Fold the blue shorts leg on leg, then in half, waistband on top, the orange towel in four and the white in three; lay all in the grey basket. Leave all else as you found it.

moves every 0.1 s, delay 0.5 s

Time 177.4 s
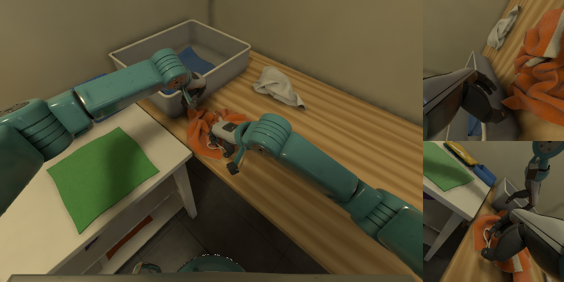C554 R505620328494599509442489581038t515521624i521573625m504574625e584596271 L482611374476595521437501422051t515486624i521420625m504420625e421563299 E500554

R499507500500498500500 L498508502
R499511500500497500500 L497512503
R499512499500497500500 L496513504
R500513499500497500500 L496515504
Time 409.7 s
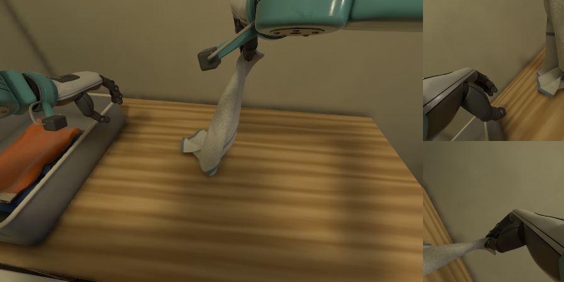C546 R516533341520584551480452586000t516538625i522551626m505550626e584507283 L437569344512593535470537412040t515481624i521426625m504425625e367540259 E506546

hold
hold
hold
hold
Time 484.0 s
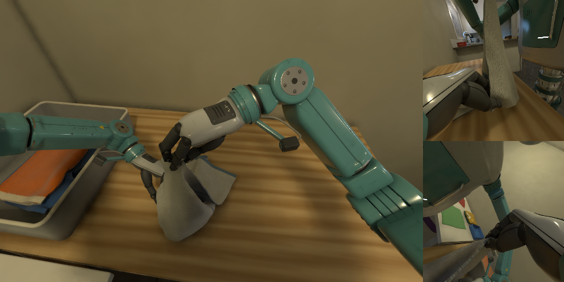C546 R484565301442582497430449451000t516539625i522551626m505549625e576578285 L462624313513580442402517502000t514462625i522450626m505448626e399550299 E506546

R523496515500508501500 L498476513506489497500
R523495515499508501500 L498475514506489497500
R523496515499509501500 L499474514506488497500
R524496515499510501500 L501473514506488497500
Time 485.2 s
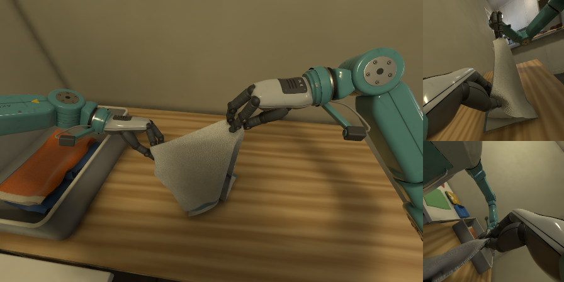C546 R512560320442580516419445481000t516539625i522551626m505550625e596577276 L462594331545587477414534463000t514461625i522450626m505448626e380537282 E506546

R521496513499508500500 L512471509505490497500
R519496512499508501500 L512472508505490497500
R518496512500507501500 L513473508505491497500
R518497511500506500500 L513474507505492498500
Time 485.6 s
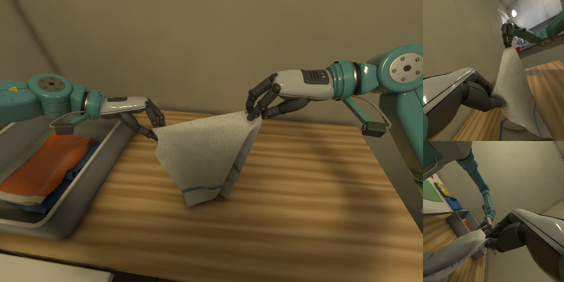C546 R522558326443579523418443493000t516539625i522551626m505550625e601576273 L465581337551586492423542452000t514461625i522450626m505448626e377533279 E506546

R516497510499506500500 L512477507504492498500
R515497509499506500500 L512478506504493498500
R513497509500505500500 L511481505503494498500
R512498508500505501500 L510483504503494498500
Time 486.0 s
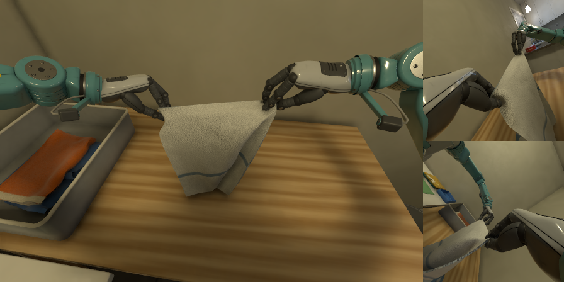C546 R530557332445579529418442503000t516539625i522551626m505550625e604575271 L470568341555584506432548445000t514461625i522450626m505447626e377527277 E506546

R510499506500504501500 L509486504502495498500
R508499504500503500500 L508488503502496499500
R504499503
hold
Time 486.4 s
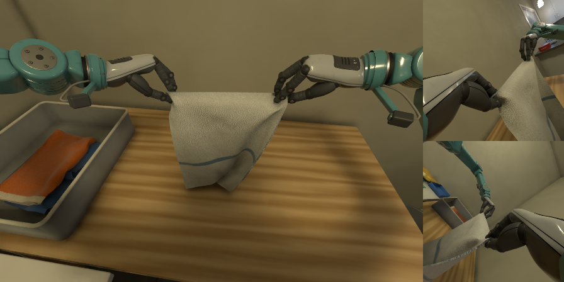C546 R537556337448579533419442510000t516539625i522551626m505550625e607574270 L476558345556581518440554441000t514461625i522450626m505447626e380517278 E506546

R500500500 L499500500
hold
hold
hold
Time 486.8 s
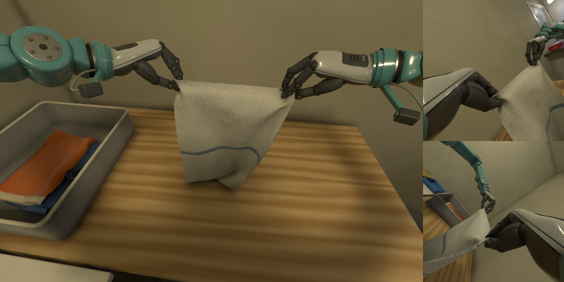C546 R541555340449578536421441515000t516539625i522551626m505550625e608573269 L480552347556579524446557438000t514461625i522450626m505447626e385509279 E506546

hold
hold
hold
hold
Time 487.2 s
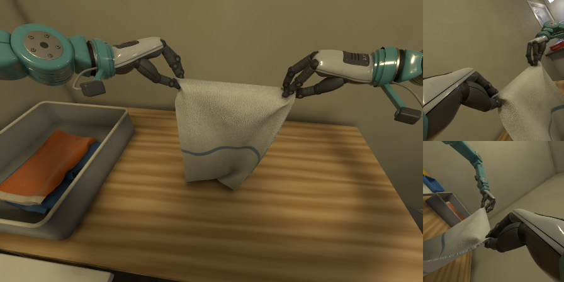C546 R542555340449578536420441515000t516539625i522551626m505550625e608573269 L480552347556579525446557438000t514461625i522450626m505447626e385508279 E506546

hold
hold
hold
hold
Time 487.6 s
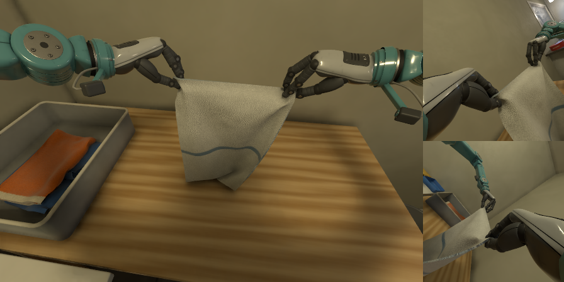C546 R542555340449578536420441515000t516539625i522551626m505550625e608573269 L480552347556579525446557438000t514461625i522450626m505447626e385509279 E506546

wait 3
R500498500 L500498500
R500492499e499494499 L500492500e498497499
R501485499e496487499 L499484499e498491498
R501478499e493482499 L499477498501500500500e499484496
R500474499e492479501 L499474499e501478496
R500475500e493478500 L500474500e501478496
R500476500e494478499 L500476500e501479497
R501477500e495478499 L500477500e501479498
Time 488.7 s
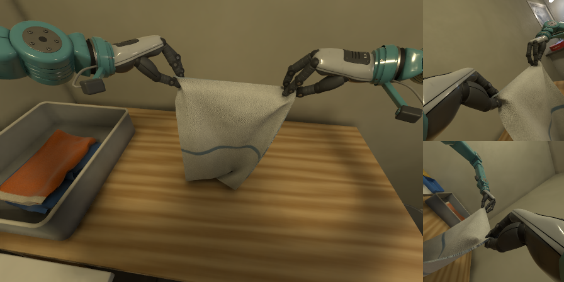C546 R542554340449578536421441515000t516539625i522551626m505550625e608574269 L480551347556579525446557438000t514461625i522450626m505447626e385510279 E506546

R501478500e496479498 L499478500e501480498
R500481500e496480498 L499481500e501481498
R500481500e495481498 L500481500e501481499
R501479501e495480499 L500479501e501480499
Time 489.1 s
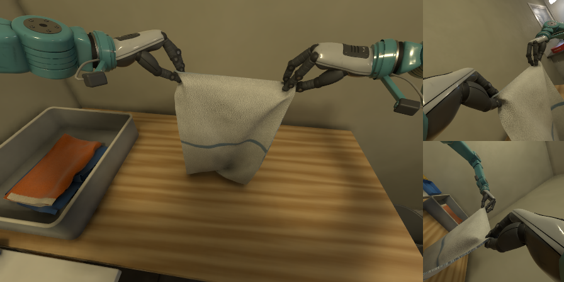C546 R542553343449578536420441515000t516539625i522551626m505550625e605574273 L481549350556579526446558439000t514461625i522450626m505447626e386510280 E506546

R501480501e495480499 L500479501e501480499
R500483500e495482498 L499483501e500483500
R500490500e495487497 L499490500e499489501
hold
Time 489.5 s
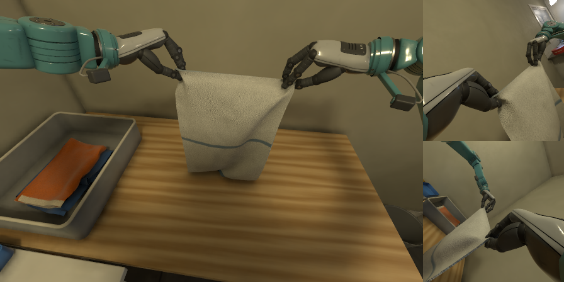C546 R542553346449578536420441515000t516539625i522551626m505550625e603574275 L481550353556579525446558439000t514461625i522450626m505447626e387511282 E506546

R500500501
L500500501
hold
hold
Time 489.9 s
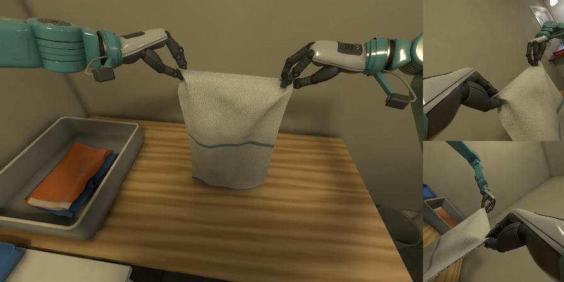C546 R543554348449578536421441515000t516539625i522551626m505550625e601575277 L481551355556579525446558439000t514461625i522450626m505447626e387511284 E506546

hold
hold
hold
hold
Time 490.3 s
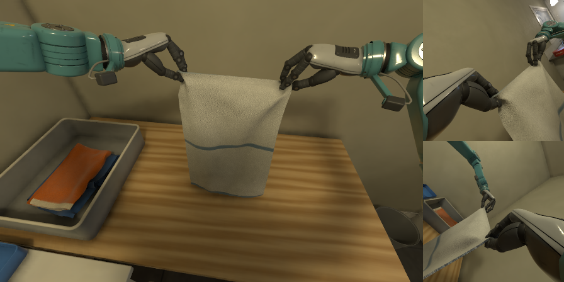C546 R543555349449578536420441515000t516539625i522551626m505550625e600575277 L481552356556579525446558439000t514461625i522450626m505447626e387512285 E506546

hold
hold
hold
hold
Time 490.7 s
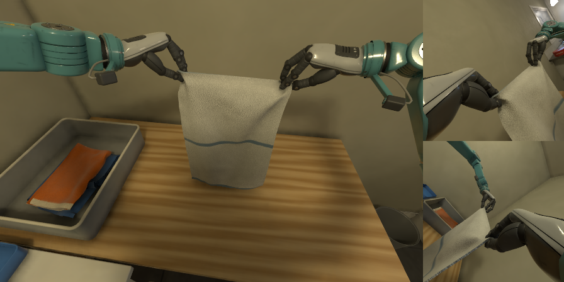C546 R543555349449578536420441515000t516539625i522551626m505550625e600575277 L481552356556579525446558439000t514461625i522450626m505447626e387512285 E506546

hold
hold
hold
hold
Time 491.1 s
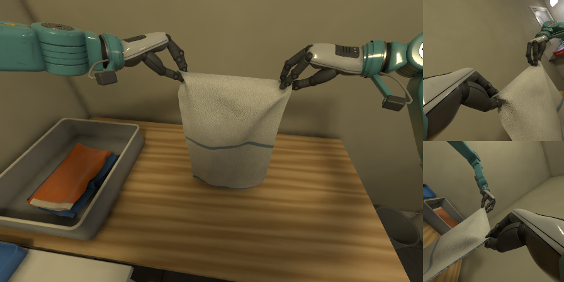C546 R543555349449578536420441515000t516539625i522551626m505550625e600575277 L481552356556579526446558439000t514461625i522450626m505447626e387512285 E506546

hold
hold
hold
hold
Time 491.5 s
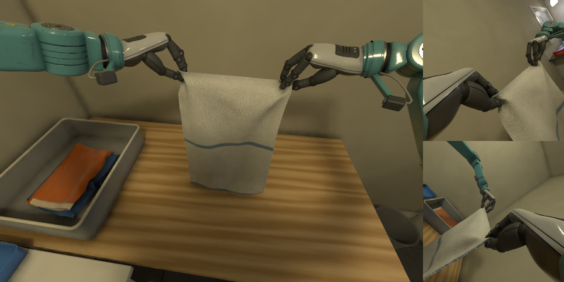C546 R543555349449578536420441515000t516539625i522551626m505550625e600575277 L481552356556579526446558439000t514461625i522450626m505447626e387512285 E506546

hold
hold
hold
hold
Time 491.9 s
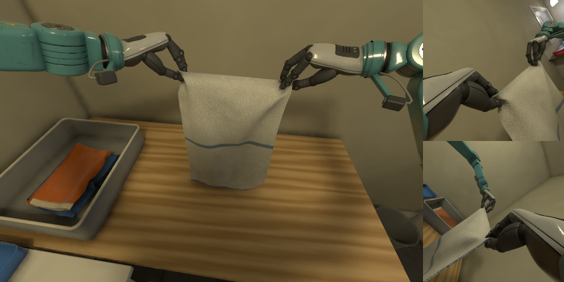C546 R543555349449578536420441515000t516539625i522551626m505550625e600575277 L481552356556579526446558439000t514461625i522450626m505447626e387512285 E506546

hold
hold
hold
hold
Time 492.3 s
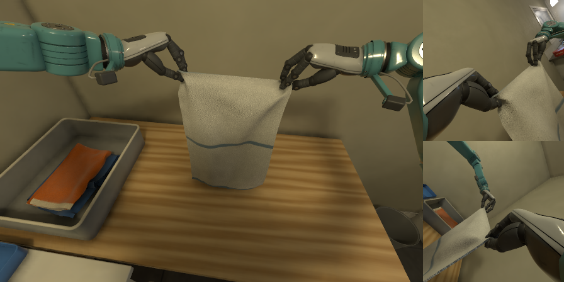C546 R543555349449578536420441515000t516539625i522551626m505550625e600575277 L481552356556579526446558439000t514461625i522450626m505447626e387512285 E506546

hold
hold
hold
hold
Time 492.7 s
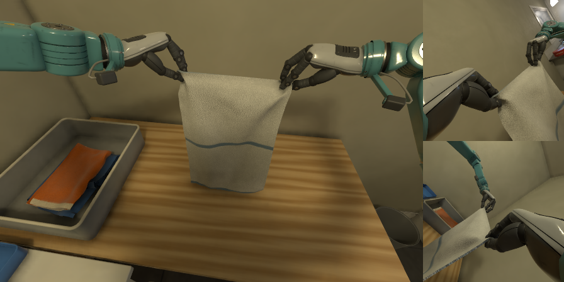C546 R543555349449578536420441515000t516539625i522551626m505550625e600575277 L481552356556579526446558439000t514461625i522450626m505447626e387512285 E506546

hold
hold
hold
hold
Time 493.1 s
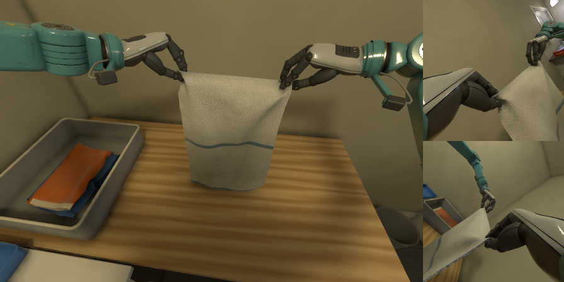C546 R543555349449578536420441515000t516539625i522551626m505550625e600575277 L481552356556579526446558439000t514461625i522450626m505447626e387512285 E506546

hold
hold
hold
hold
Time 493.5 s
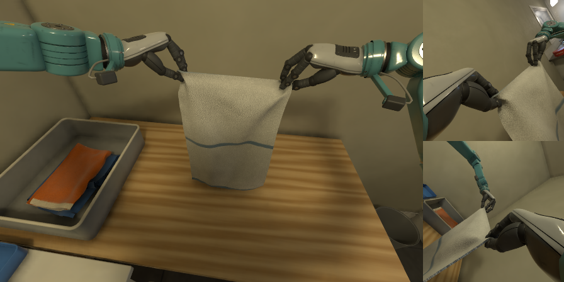C546 R543555349449578536420441515000t516539625i522551626m505550625e600575277 L481552356556579526446558439000t514461625i522450626m505447626e387512285 E506546

hold
hold
hold
hold
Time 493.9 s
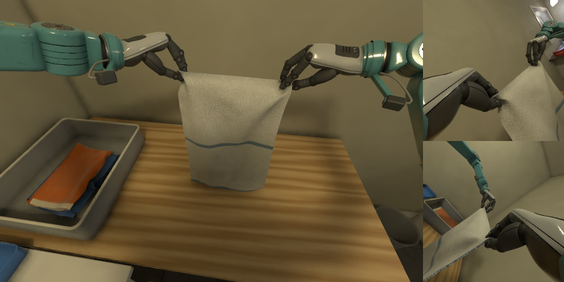C546 R543555349449578536420441515000t516539625i522551626m505550625e600575277 L481552356556579526446558439000t514461625i522450626m505447626e387512285 E506546

hold
hold
hold
hold
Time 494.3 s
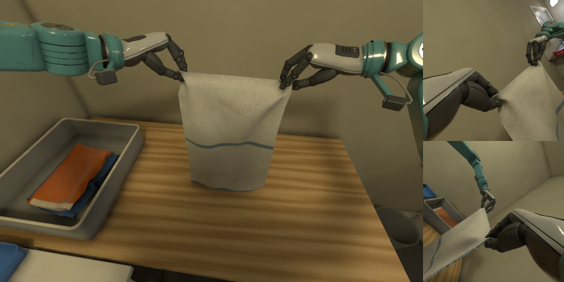C546 R543555349449578536420441515000t516539625i522551626m505550625e600575277 L481552356556579526446558439000t514461625i522450626m505447626e387512285 E506546

hold
hold
hold
hold
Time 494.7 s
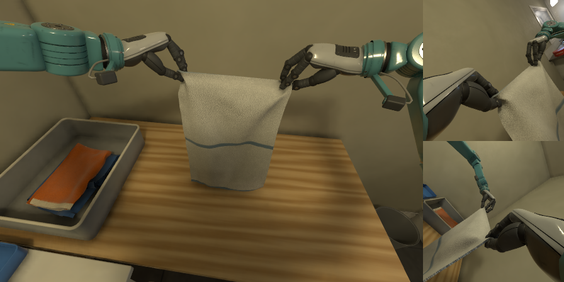C546 R543555349449578536420441515000t516539625i522551626m505550625e600575277 L481552356556579526446558439000t514461625i522450626m505447626e387512285 E506546

B496499500
B488496500
B478493499
L500498496500500500500 B468490498
L500498497 B459488498
